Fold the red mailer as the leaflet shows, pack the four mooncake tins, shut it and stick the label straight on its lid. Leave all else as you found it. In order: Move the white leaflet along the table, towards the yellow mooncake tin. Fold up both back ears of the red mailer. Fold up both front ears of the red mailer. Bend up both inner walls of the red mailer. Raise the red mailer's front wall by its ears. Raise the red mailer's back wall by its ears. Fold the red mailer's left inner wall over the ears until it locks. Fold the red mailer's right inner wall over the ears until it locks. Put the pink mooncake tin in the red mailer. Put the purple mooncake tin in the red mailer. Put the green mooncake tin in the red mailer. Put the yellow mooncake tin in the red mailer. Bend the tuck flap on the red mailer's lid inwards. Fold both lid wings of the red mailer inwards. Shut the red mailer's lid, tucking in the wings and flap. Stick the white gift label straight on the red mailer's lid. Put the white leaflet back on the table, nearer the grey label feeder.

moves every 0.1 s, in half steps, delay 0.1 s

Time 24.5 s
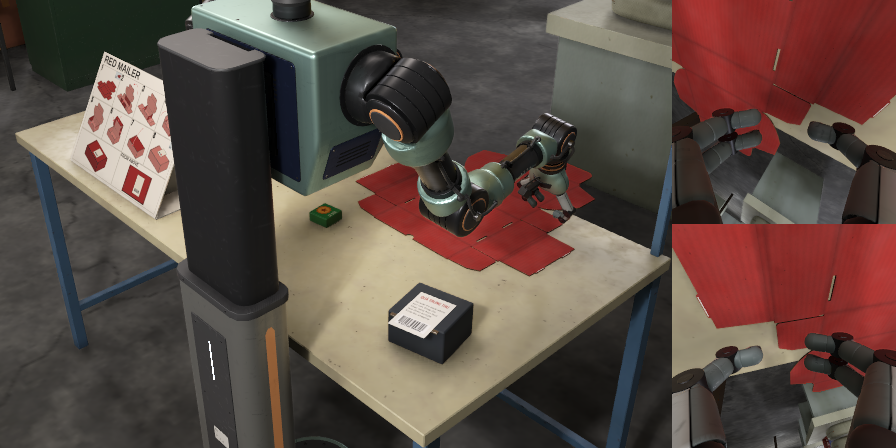C532 R613745656511594534438480576040t500470629i512528630m488528630e550694579 L553739726543590496427537557043t500531630i512471631m488471631e472692671

R512502539509502498500 L532536523534532506500m500499500
R506500523506500498500 L519520513521520503500
L507504502
L499498498501500502500
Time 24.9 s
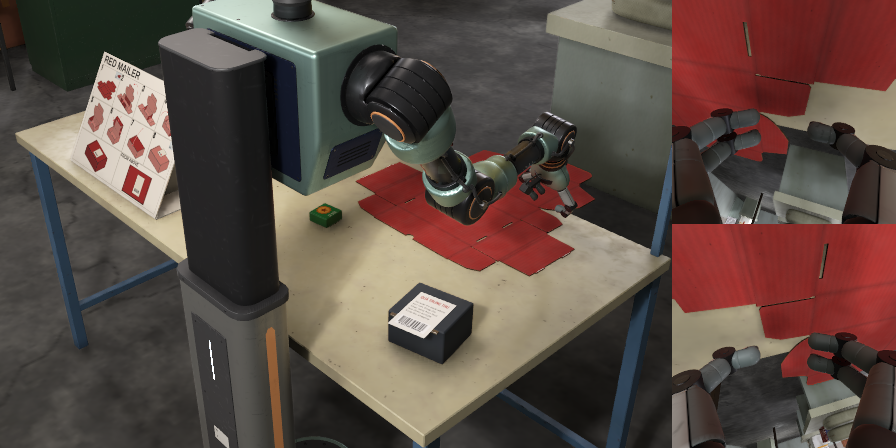C532 R615746663513592538438478575044t500469629i512530630m488530630e553691583 L559746731540591505438523575044t500531630i512470630m488470631e479689671

hold
hold
hold
hold
